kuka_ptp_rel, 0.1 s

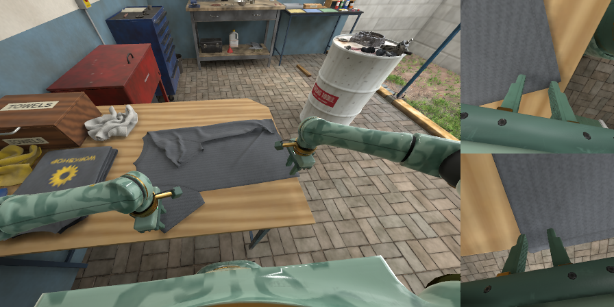R joints 71 54 -87 101 98 -89 -19, 457 -282 833, 1 2 -100, 100 7 1, 31. L joints 58 54 -87 132 87 -102 25, 304 207 830, -1 1 -100, -100 -8 1, 37. Torso joints 332. Base. Head -5 52. Camera 143 -7 1361, 61 -5 -79, -9 -100 0

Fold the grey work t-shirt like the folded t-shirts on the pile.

R: PTP_REL {A1 -0.05, A2 -0.19, A3 0.01, A4 -0.30, A5 -0.04, A6 0.06, A7 -0.13}
L: PTP_REL {A1 -0.01, A2 -0.04, A3 0.00, A4 -0.06, A5 -0.02, A6 0.03, A7 -0.03}
